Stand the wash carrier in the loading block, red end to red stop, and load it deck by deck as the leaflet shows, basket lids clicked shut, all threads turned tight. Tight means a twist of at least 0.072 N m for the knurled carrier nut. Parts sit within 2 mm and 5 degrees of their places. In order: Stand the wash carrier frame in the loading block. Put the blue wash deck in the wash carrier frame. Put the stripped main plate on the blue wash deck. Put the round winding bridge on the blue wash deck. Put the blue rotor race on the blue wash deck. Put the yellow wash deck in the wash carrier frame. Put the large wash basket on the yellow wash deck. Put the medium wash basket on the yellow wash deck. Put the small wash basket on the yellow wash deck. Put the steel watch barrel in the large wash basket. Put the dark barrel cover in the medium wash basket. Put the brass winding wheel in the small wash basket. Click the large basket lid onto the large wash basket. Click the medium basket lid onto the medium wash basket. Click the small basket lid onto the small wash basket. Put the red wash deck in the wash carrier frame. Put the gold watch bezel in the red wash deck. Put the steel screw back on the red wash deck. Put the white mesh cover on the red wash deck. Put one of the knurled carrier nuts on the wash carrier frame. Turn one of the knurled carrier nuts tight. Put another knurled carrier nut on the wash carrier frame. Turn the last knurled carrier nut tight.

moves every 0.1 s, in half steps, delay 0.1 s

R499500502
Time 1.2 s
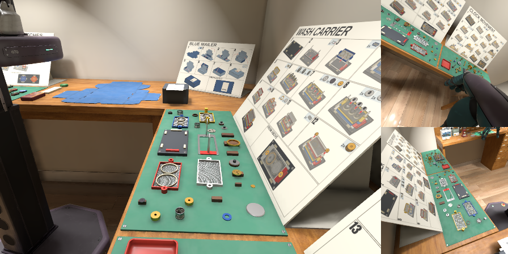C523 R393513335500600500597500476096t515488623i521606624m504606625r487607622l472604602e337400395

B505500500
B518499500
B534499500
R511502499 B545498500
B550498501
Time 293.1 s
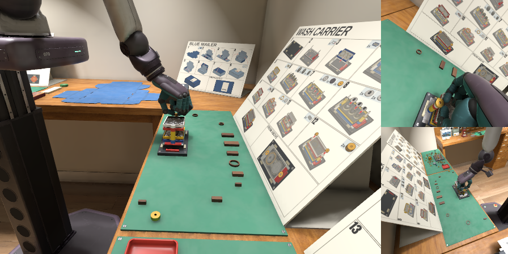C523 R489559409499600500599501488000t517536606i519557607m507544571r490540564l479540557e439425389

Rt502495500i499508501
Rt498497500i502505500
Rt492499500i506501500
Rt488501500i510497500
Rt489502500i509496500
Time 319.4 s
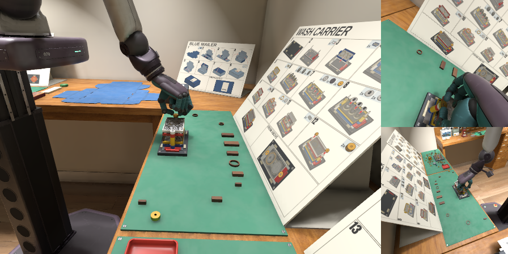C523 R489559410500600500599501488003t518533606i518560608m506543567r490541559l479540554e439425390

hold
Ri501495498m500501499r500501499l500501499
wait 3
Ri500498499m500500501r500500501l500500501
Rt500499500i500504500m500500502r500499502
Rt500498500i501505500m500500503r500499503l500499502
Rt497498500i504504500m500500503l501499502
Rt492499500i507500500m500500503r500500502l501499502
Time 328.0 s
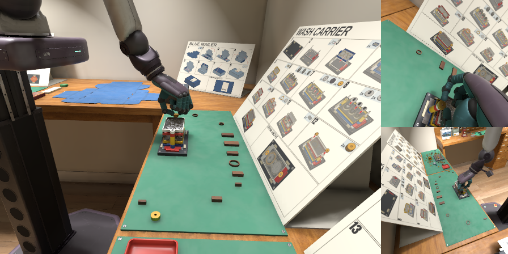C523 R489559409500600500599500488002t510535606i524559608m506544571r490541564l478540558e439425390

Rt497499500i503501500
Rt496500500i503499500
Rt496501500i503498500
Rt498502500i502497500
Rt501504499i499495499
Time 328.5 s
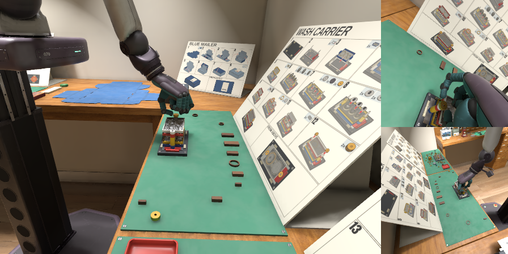C523 R489559410499600500599501488005t507533606i528561608m506544571r490541564l478540558e439425390

Rt504506499i496493498
Rt505507499i495493498
Rt505504500i497496499
Rt505504499
hold
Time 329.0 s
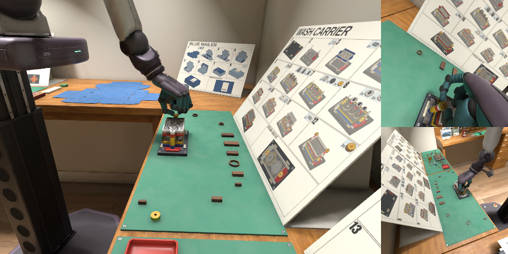C523 R489559410500600500599500488000t507537606i527557608m506544571r490541564l478540558e439424390

hold
Ri497496497
Rt506503498
hold
hold
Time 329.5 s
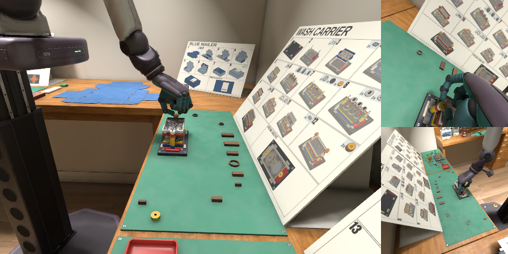C523 R489559410500600500599500488000t507537606i526557608m506544571r490541564l478540558e439424390

Ri498496498
Rt503503499i499497498
Rt501499499i501501499
Rt499497500i502504500
hold
Rt502497500i499505500
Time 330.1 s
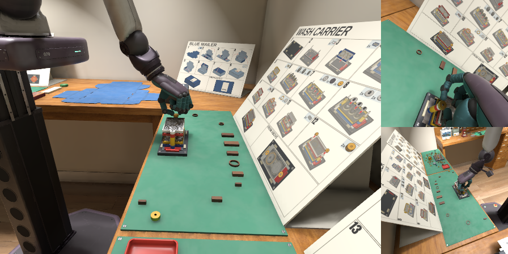C523 R489559409499600500599501488001t509535606i526559608m506544571r490541564l478540558e439425390

Rt506497500i495504500
Rt508498500i492503500
Rt499500500i501500500
Rt500499500i499500500m500500501
Rt503497501i497501500m500499503r500500502l500500501
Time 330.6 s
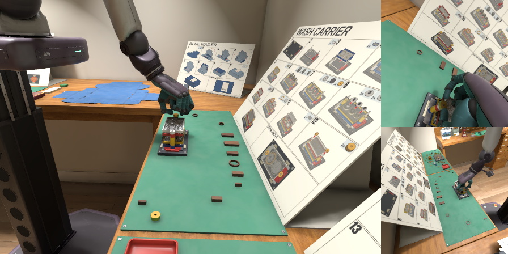C523 R489559410499600500599501488008t515531606i521564608m506544571r490541564l478540558e439425390

Ri494501500
R497496497t504500501i496499500
R496490489t501501500r500499501l501499501
R496484473t500499500i499501500
R496486448
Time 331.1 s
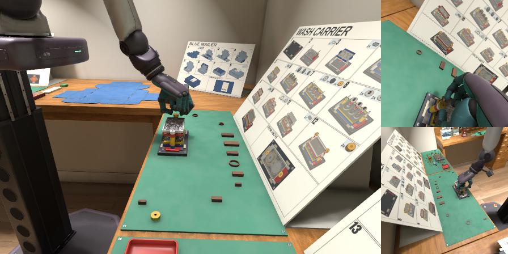C523 R489559409500600500599500488009t518530607i518564608m506543574r490541566l478540559e438424390

R495490419500498500500
R495494391
R493498374
R491502364501498498500
R490506362500496497500
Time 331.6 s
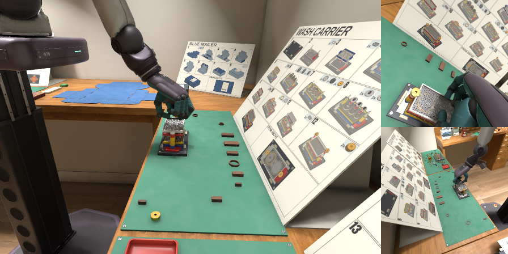C523 R488557392499600500599501488011t517528607i517566608m506543574r490540567l479539559e430424378

R492508360
R492510360
R493514361500498500500
R492518363500498500500
R492522363500498500500
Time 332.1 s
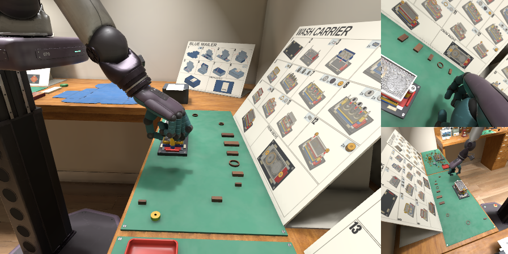C523 R487559362500600500600500491011t517528607i517566608m506543574r490540567l479539559e414432358

R491526364
R493532368498498499500
R493538381
R493542400498498499500
R494544424
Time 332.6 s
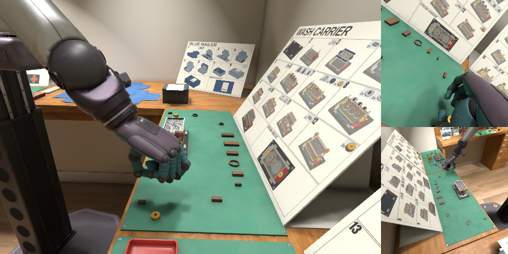C523 R486565334500600500600500492011t517528607i517566608m506543574r490540567l479539559e400448344

R496542453
R498534480
hold
hold
hold
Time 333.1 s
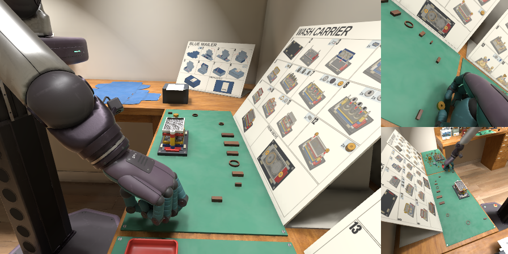C523 R485573324500600500600500493011t517528607i517566608m506543574r490540567l479539559e396460339

R499498502
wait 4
R499498504
hold
hold
hold
R499502502
R499506502
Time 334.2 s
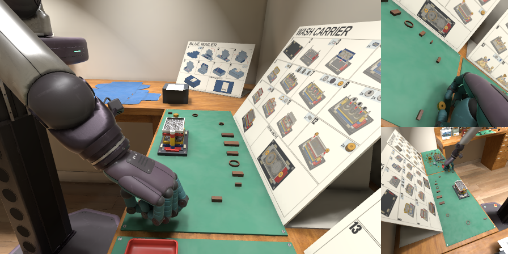C523 R485574324500600500600500493011t517528607i517566608m506543574r490540567l479539559e396460339

R499510502
R500512503502500501500
R499512504
R499512504
R497508503
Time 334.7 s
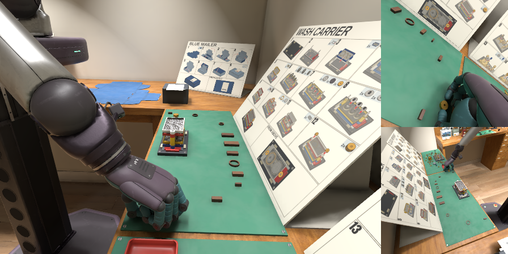C523 R485576324500600500600500493011t517528607i517566608m506543574r490540567l479539559e397462339

hold
Ri500501500
Rt500505499i501495500
hold
Rt500505500
Ri500496500
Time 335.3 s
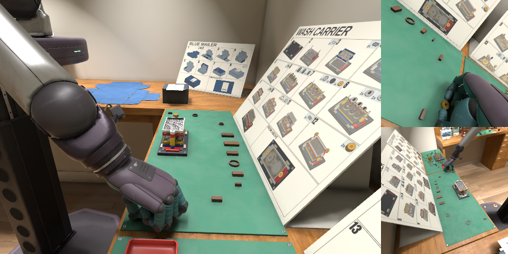C523 R485577324500600500600500493006t517531606i518562607m506543574r490540567l479539559e397463339

Rt500499500i500499500r500500499
Rt500501498i500497498m500500497r500500497l500500498
hold
Rt501503498i501496499m500500497r500500497l500500497
R499498502t501502499m500500497r500500497
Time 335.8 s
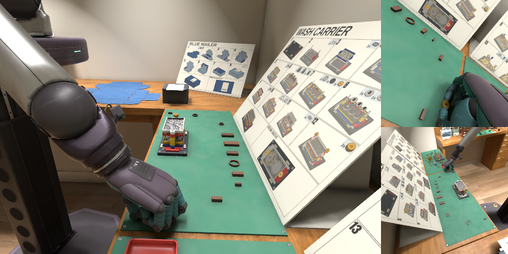C523 R485577324500600500600500493005t517532606i518561606m506543572r491540564l479539558e397463339

R499492502i500497500m500500497l501501498
R499486502t500502500i500496500m500500497r500500497l501501498
R499478502i500496499m500500497r500500497l500501498
R499472502i501497499m500500497r499501498l500500498
Rt500501500m500501498l500500499
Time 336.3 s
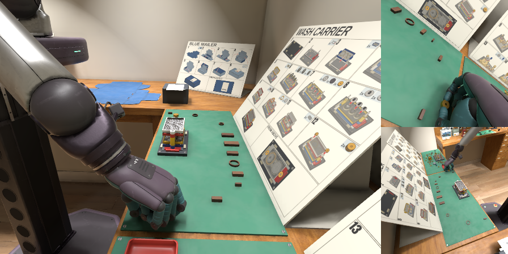C523 R485575324500600500600500493004t518533606i518560608m506543568r491540560l479540554e397461339

Rm500501500r499502500
R499494502t500501499m500500501l500500501
Ri500498499m500500502r500501501
hold
hold
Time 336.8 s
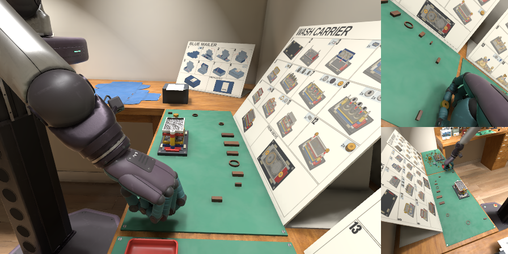C523 R485573324500600500600500493004t518532606i519560608m506544567r490542560l478540554e397459339

R498486506
R499474514
R500460536
R501452560
R502448587
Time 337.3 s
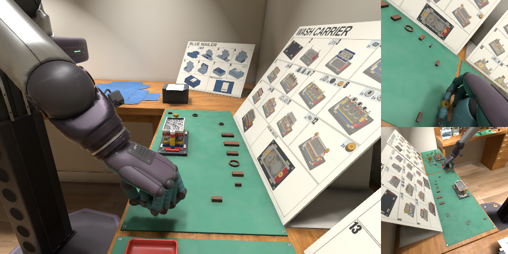C523 R485569326500600500600500493004t518533606i518561608m506544568r490542560l478540554e397456340

R503448608
R504452623
R504458629500498500500
R503466633i501497498
R503472633t500502499i501496498m500500499
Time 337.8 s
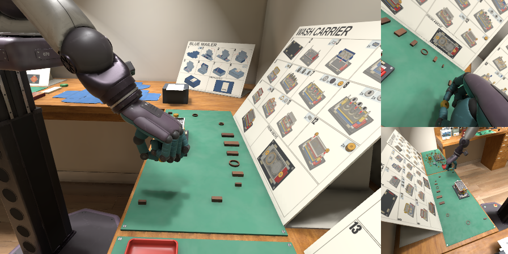C523 R487559348500600500600500493004t518533606i518561608m506544568r490542560l478540554e405438350

R505478632500500500500t500503499i501495498r500500499l500500499e565444575
R502484625m500500498r500500498
R502494609m500500498r500501498l500501498
R500502590i500496498r500501498
R501514560
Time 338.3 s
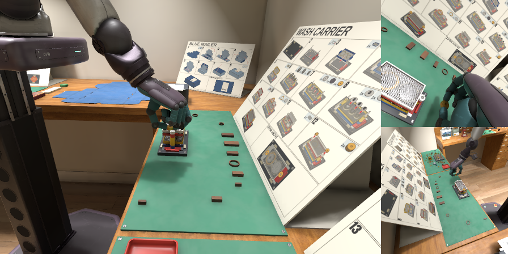C523 R488555375500600500600500493004t517533606i519560608m506544566r490542559l478540553e418426365

R501518534
R499516514
R498508506
hold
hold
